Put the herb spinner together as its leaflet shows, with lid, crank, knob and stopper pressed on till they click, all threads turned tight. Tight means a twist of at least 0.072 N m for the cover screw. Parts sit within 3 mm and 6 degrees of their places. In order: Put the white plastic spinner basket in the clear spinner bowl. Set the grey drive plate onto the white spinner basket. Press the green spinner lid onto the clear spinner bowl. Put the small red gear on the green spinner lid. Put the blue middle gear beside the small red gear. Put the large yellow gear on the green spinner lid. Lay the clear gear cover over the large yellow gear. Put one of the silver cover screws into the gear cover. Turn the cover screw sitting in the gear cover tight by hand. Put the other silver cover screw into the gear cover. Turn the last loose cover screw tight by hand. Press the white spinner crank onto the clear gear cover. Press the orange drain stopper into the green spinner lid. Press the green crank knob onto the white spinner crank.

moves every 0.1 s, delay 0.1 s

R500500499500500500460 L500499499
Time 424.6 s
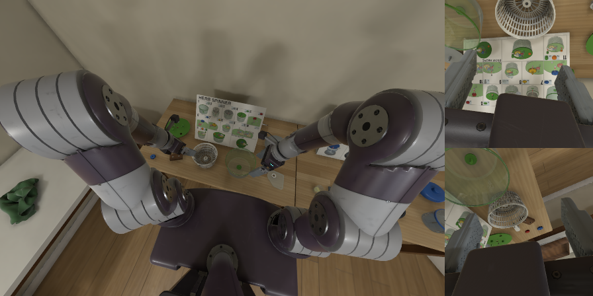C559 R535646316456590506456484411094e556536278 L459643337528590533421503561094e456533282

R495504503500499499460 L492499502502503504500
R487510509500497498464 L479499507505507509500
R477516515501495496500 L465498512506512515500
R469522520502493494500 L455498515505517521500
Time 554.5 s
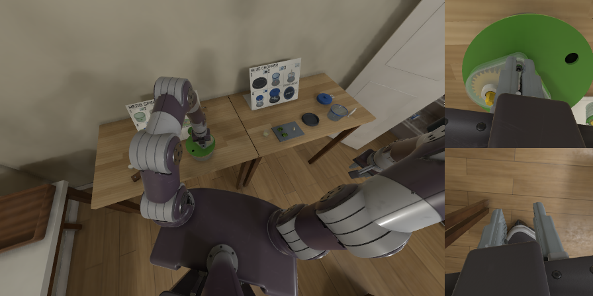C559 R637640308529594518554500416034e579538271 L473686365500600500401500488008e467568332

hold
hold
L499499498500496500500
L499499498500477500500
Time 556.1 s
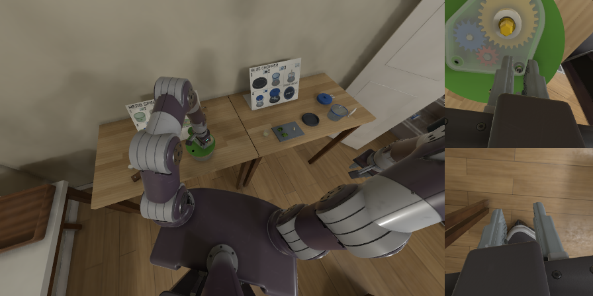C559 R637640308529594518554500416034e579538271 L473686365500600501575500434016e468568332

L499499499500447500500
L499499499500447500500
L499500499500447500500
L500500499500446500500
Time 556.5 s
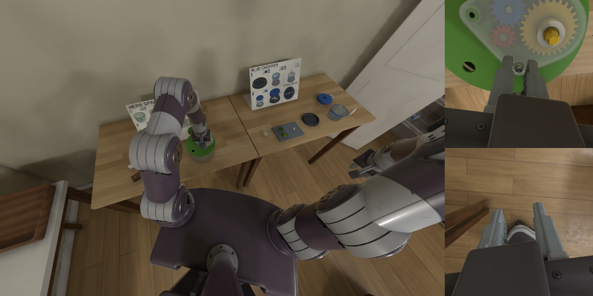C559 R637640308529594518554500416034e579538271 L473686365500600501599500510016e468568332

L500499499500446500500
L499499499501447500500
L499499499501447500500
L499499499500447499500
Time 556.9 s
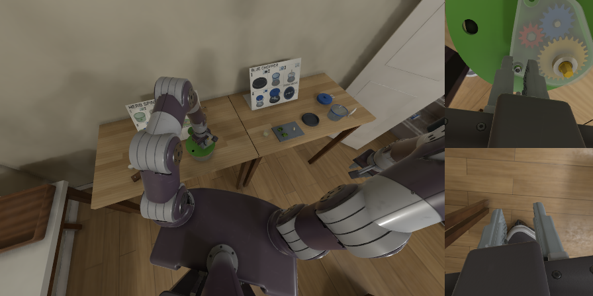C559 R637640308529594518554500416034e579538271 L473686365500600501560500580016e468568332

L499499499500447499500
L499500499500447500500
L499500499500447501500
L500499499500447500500
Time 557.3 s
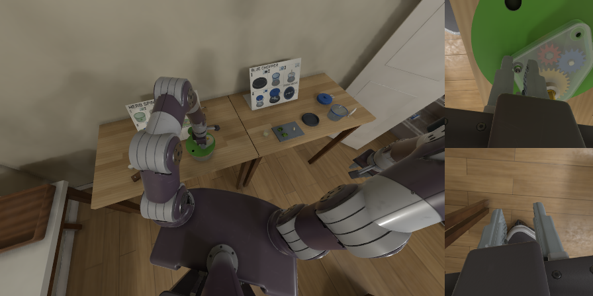C559 R637640308529594518554500416034e579538271 L473686365500600500492500600016e468568332

L500499499501447500500
L499499499500447500500
L499499499500451500500
L499499499500470500500
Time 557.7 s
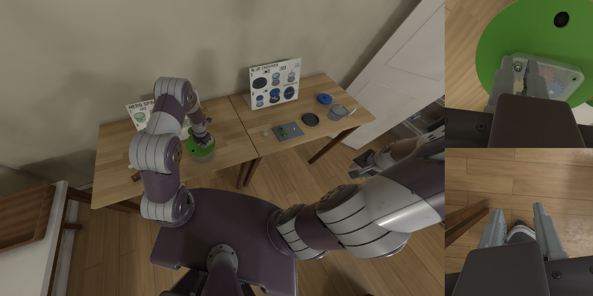C559 R637640308529594518554500416034e579538271 L473686365500600500416500554016e468568332

L500500499500490500500
hold
L499499499500500500484
hold
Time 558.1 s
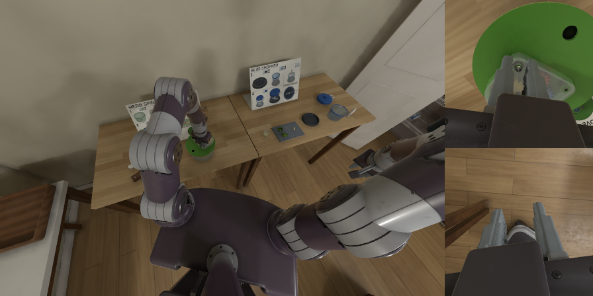C559 R637640308529594518554500416034e579538271 L473686365500600500408500539011e468568332

hold
hold
L499499500501504500500
L499499500501523500500
L499499500500543500500
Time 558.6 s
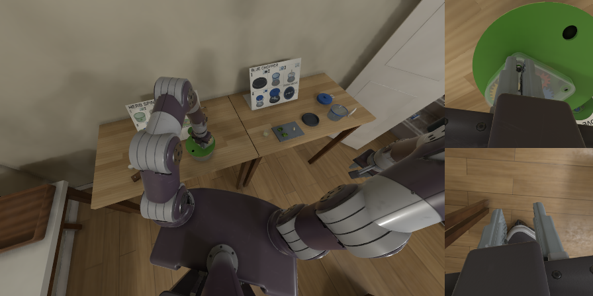C559 R637640308529594518554500416034e579538271 L473686365500600500408500539008e468568332

L499499500500552500500
L499499500500554500500
L499499500500554500500
L499499500500553500500
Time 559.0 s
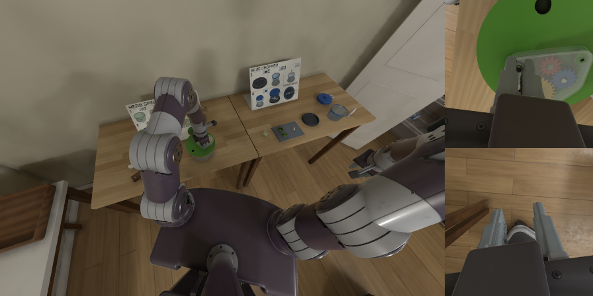C559 R637640308529594518554500416034e579538271 L473686365500600500460500592008e468568332

L499499500500553500500
L499499500500553500500
L499499500500553499500
L499499500500553499500
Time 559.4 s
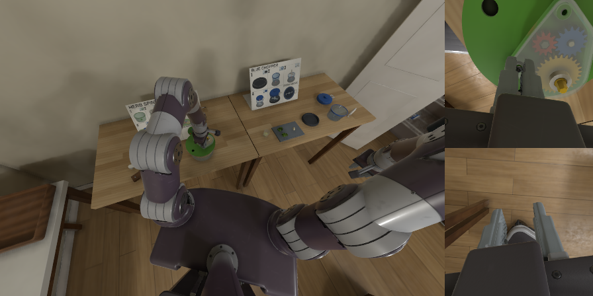C559 R637640308529594518554500416034e579538271 L473686365500600500539500592008e468568332

L498500499501553500500
L498500499501553500500
L499499500500554500500
L499499500500553500500
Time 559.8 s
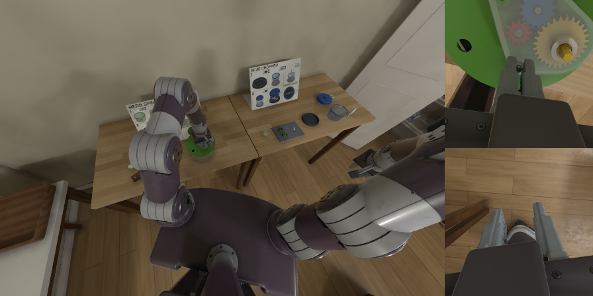C559 R637640308529594518554500416034e579538271 L473686365500600501594499534008e467568332

L499499500500553500500
L498499500501554500500
L498499500501553500500
L499499500500554500500
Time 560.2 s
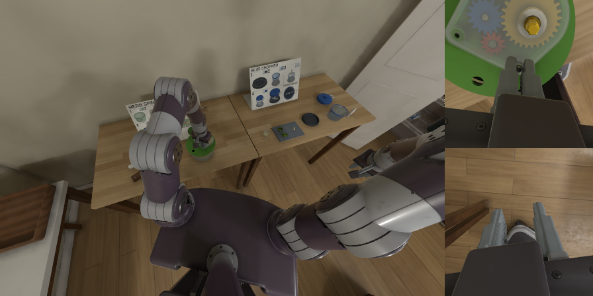C559 R637640308529594518554500416034e579538271 L473686365501600500589500454008e467568332

L499499500500554500500
L499499499501553500500
L499499499501553500500
L499499499500553500500
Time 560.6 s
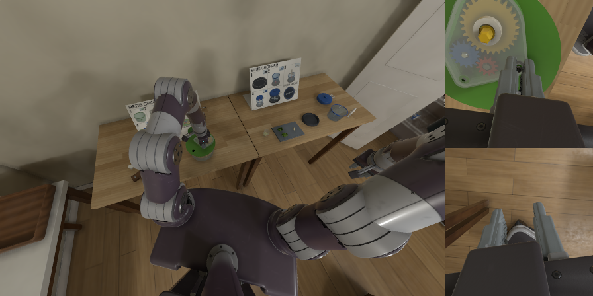C559 R637640308529594518554500416034e579538271 L473686365501600500527500404008e467568332

L499499499500553500500
L499499499500554500500
L499499499500554500500
L499499499500553500500
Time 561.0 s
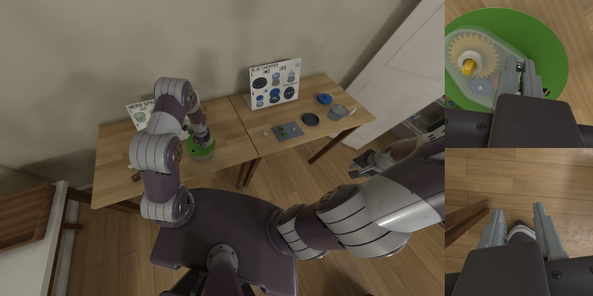C559 R637640308529594518554500416034e579538271 L473686365500600500447500415008e468568332

L499499499500553500500
L499499499500549500500
L499499499500531500500
hold
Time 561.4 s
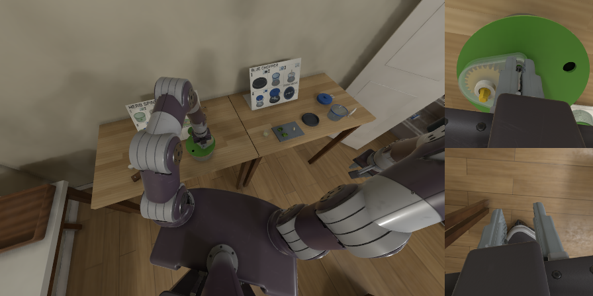C559 R637640308529594518554500416034e579538271 L473686365500600500402500479008e468568332

hold
L499498499500500500500
hold
L499498499500500500510
L499499499500500500508
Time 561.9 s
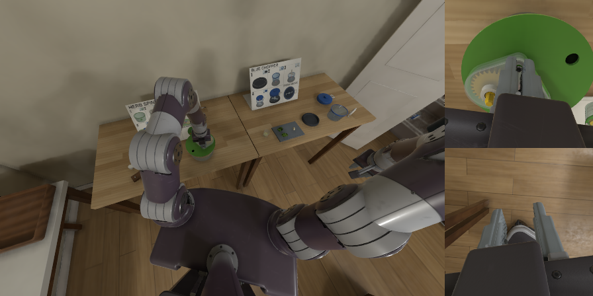C559 R637640308529594518554500416034e579538270 L473686365500600500401500488008e468568332

L499499499
hold
L499499499500496500500
L500499499500477500500
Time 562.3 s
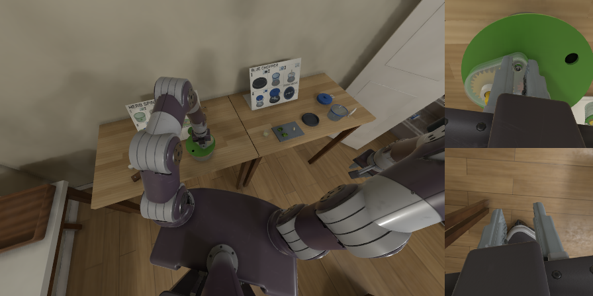C559 R637640308529594518554500416034e579538271 L473686365500600500401500487016e468568332

L500499499500457500500
L499500499500448500500
L499500499500447500500
L499499499500447500500
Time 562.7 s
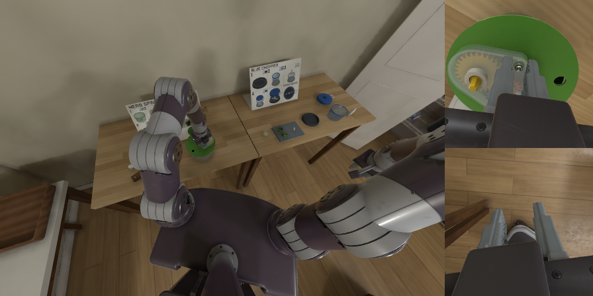C559 R637640308529594518554500416034e579538271 L473686365500600500429500430016e468568332

L499499499500446500500
L499499499500446500500
L500499499500447500500
L500499500500447500500
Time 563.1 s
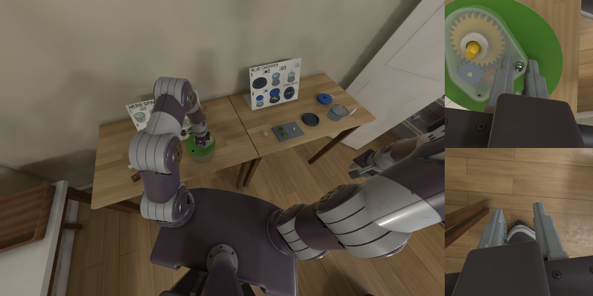C559 R637640308529594518554500416034e579538271 L473686365500600500503500400016e467568332

L499500500500446500500
L499500499500446500500
L499499499500447500500
L499499499500447500500
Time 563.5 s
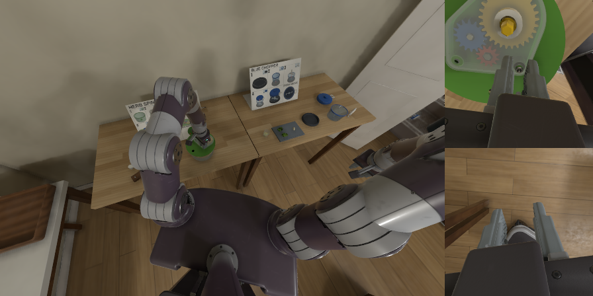C559 R637640308529594518554500416034e579538271 L473686365500600501576500434016e467568332

L499499499500447500500
L500499499500446500500
L500499499500447500500
L499500499500447500500
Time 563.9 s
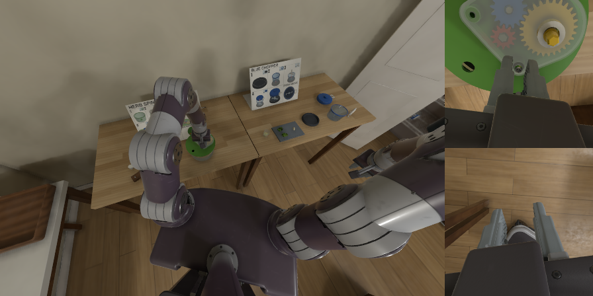C559 R637640308529594518554500416034e579538271 L473686365500600501599500511016e468568332

L499500499500447500500
L499499499500447500500
L499499499500447500500
L499499499501446500500
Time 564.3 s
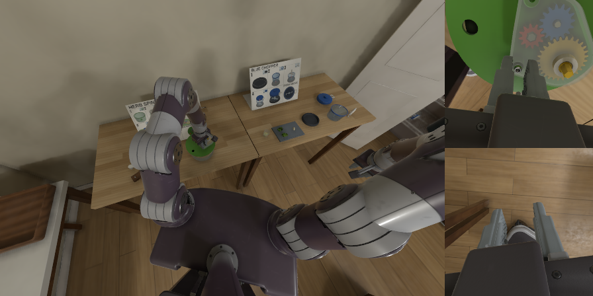C559 R637640308529594518554500416034e579538271 L473686365500600500560500580016e468568332

L500499499501446500500
L500499499500447500500
L499499499500447500500
L499500499500447500500
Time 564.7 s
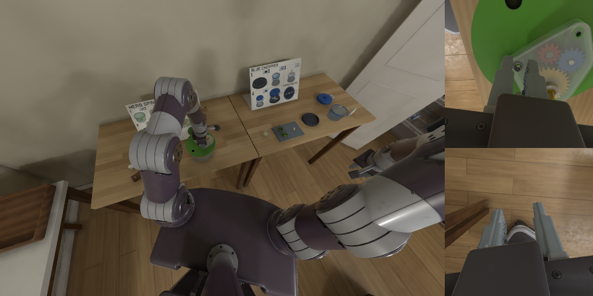C559 R637640308529594518554500416034e579538271 L473686365500600501492499600016e468568332

L499500499500447500500
L499499499500447500500
L499499499501451500500
L499499499501470500500
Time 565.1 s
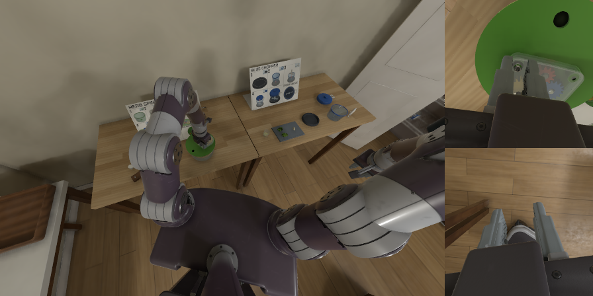C559 R637640308529594518554500416034e579538271 L473686365500600500416500555016e468568332

L500499499500489500500
hold
L499500499500500500484
L499500499
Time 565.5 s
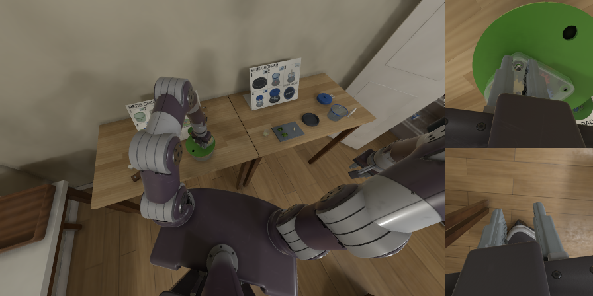C559 R637640308529594518554500416034e579538271 L473686365500600500408500538016e468568332

hold
hold
L499499500500504500500
L499499500500523500500
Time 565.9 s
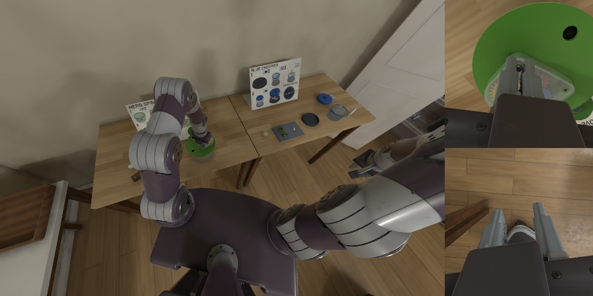C559 R637640308529594518554500416034e579538271 L473686365500600500408500538008e468568332

L499499500500544500500
L499499500500552500500
L499499500500553500500
L499499500500553500500
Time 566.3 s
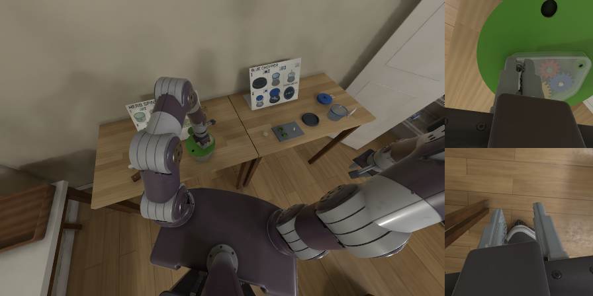C559 R637640308529594518554500416034e579538271 L473686365500600500450500587008e468568332

L499499500500554499500
L499499500500554499500
L499500499501553500500
L499500499501553500500
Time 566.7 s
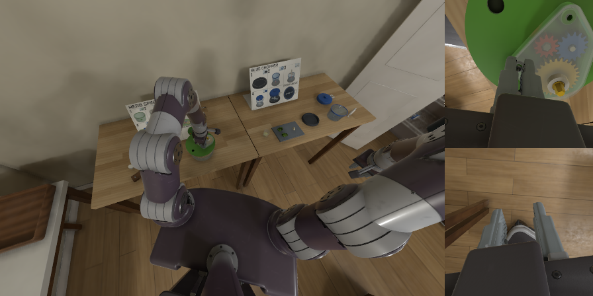C559 R637640308529594518554500416034e579538271 L473686365500600500530500595008e468568332

L498499500500553500500
L498499500500553500500
L499499500500553500500
L499499500500554500500
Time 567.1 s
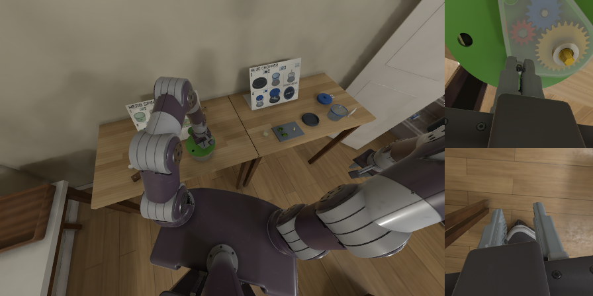C559 R637640308529594518554500416034e579538271 L473686365500600501590499543008e468568332

L499499500500553500500
L499499500500553500500
L499499500500553500500
L499499500501553500500
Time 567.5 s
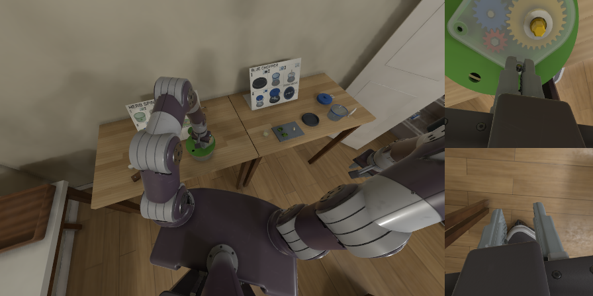C559 R637640308529594518554500416034e579538271 L473686365500600500593500463008e468568332

L499499499501553500500
L499499499500554500500
L499499499500554500500
L499499499500553500500
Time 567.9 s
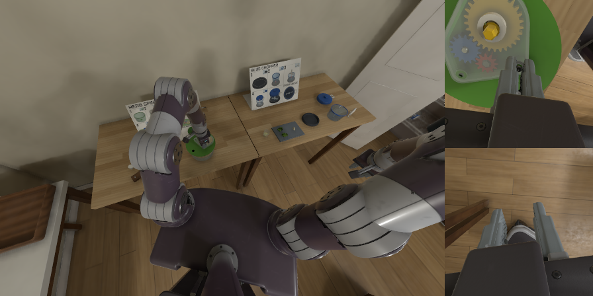C559 R637640308529594518554500416034e579538271 L473686365500600500536500407008e468568332

L499499499500553500500
L499499499500554500500
L499499499500554500500
L499499499500553500500
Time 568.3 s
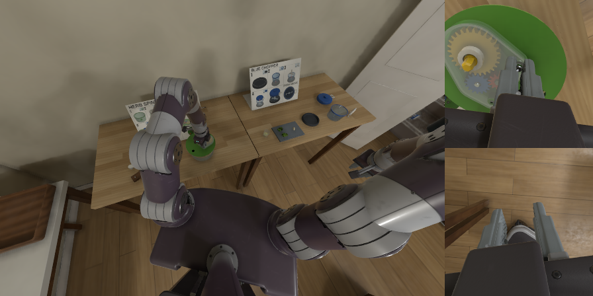C559 R637640308529594518554500416034e579538271 L473686365500600500456500410008e468568332

L499499499500553500500
L499499499500553500500
L499499499500550500500
L498499499500531500500
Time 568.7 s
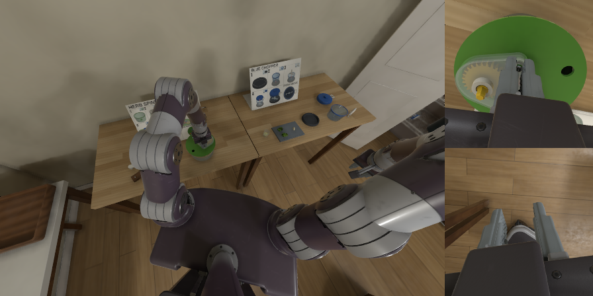C559 R637640308529594518554500416034e579538271 L473686365500600500405500470008e468568332

L498499499500510500500
hold
hold
L499498499500500500510
L499498499500500500508
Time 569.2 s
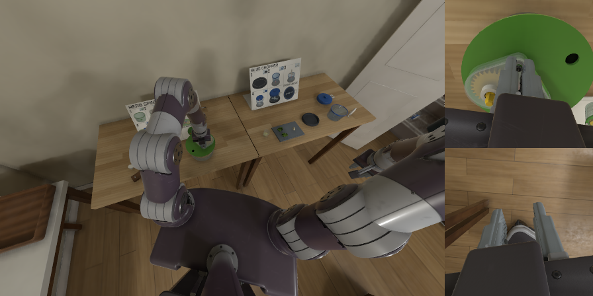C559 R637640308529594518554500416034e579538271 L473686365500600500401500488008e468568332

L499499499
hold
L499500499500496500500
L499499499500477500500
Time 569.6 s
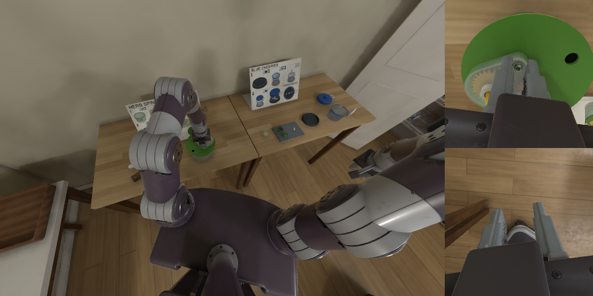C559 R637640308529594518554500416034e579538271 L473686365500600500401500488016e468568332

L500499499500456500500
L500499499500448500500
L499499499500447500500
L499499499501446500500
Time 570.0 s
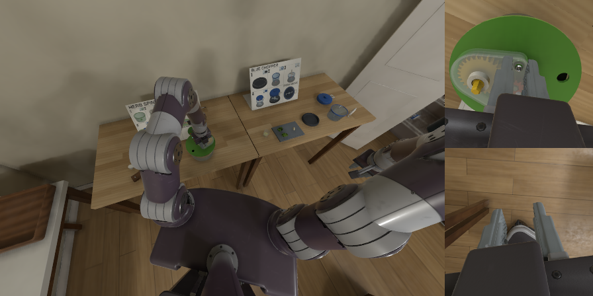C559 R637640308529594518554500416034e579538271 L473686365500600500422500437016e468568332

L499500499500446500500
L499500499500446500500
L500499500500446500500
L500499499500446500500
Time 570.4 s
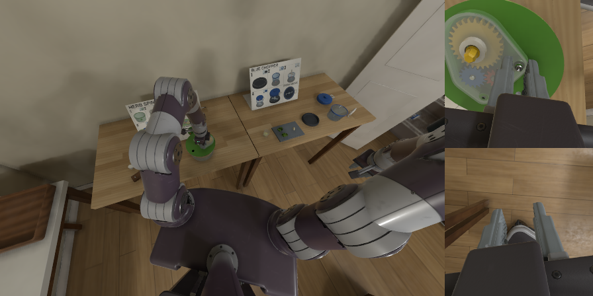C559 R637640308529594518554500416034e579538271 L473686365500600500494500400016e468568332

L499499499500446500500
L499499499500447500500
L499499499500447500500
L499500499500446500500
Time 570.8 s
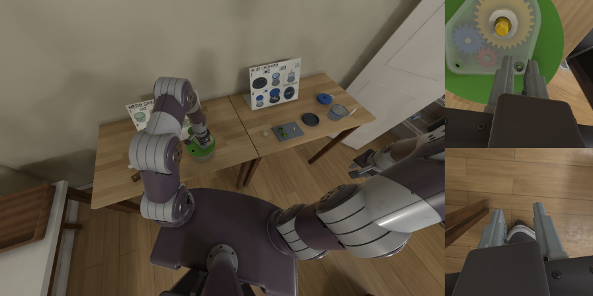C559 R637640308529594518554500416034e579538271 L473686365500600501569500428016e468568332

L500500499500446500500
L500499499500446500500
L499499499500446500500
L499499499500446500500
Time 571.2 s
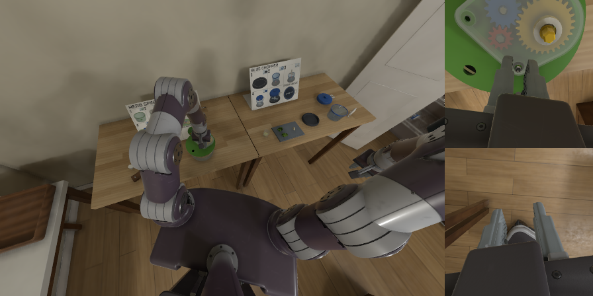C559 R637640308529594518554500416034e579538271 L473686365500600501600500503016e468568332

L499499499500446500500
L499499499501446500500
L499500499501446500500
L500500499500446500500
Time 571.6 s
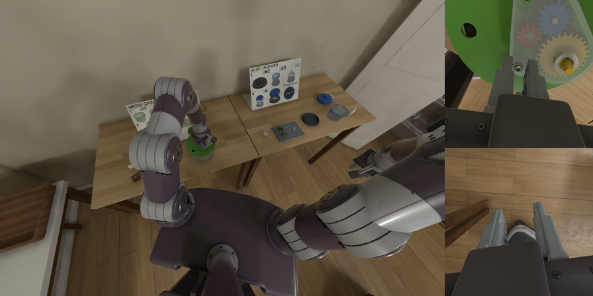C559 R637640308529594518554500416034e579538271 L473686365500600501566500575016e468568332

L499499500500447500500
L499499500500447500500
L499499499500450500500
L499499499501469500500
